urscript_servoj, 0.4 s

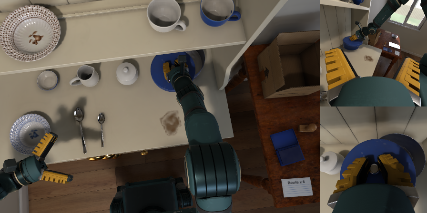R joints -20 49 -32 104 151 24 22, 699 -174 137, 78 13 -62, 16 -99 0, 17. L joints 31 14 2 131 68 76 33, 422 182 312, 30 -95 -7, -95 -30 6, 87. Torso joints 184. Camera 388 -80 1028, 18 -3 -98, -14 -99 0
servoj([-0.3488, 0.8628, -0.5593, 1.8185, 2.6425, 0.4223, 0.3927]) # right
rq_move(205) # right
servoj([0.5390, 0.2468, 0.0363, 2.2891, 1.1898, 1.3318, 0.5709]) # left
rq_move(1) # left
set_torso([0.184])

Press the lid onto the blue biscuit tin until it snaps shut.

servoj([-0.3016, 0.9625, -0.6200, 1.6363, 2.6089, 0.3561, 0.5578]) # right
rq_move(248) # right
servoj([0.5398, 0.2469, 0.0358, 2.2882, 1.1885, 1.3337, 0.5713]) # left
